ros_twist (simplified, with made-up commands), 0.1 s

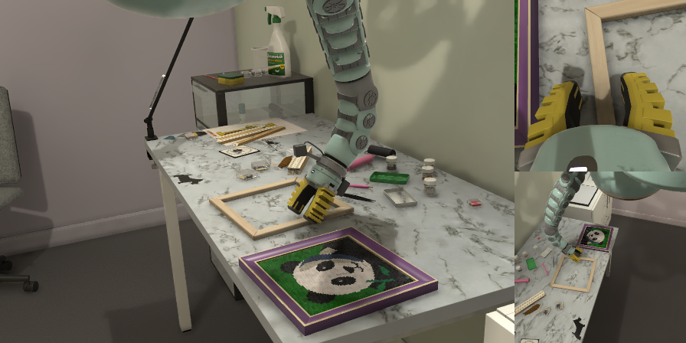R 196 199 30, -62 -25 -75, -36 93 -1, 46. Camera 19 -885 503, 7 94 -33, 99 -10 -7

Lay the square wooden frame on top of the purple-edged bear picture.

twist: {linear: {x: 0.004, y: 0.002, z: -0.004}, angular: {x: 0.00, y: 0.00, z: 0.00}}
gripper: {position: 0.044}
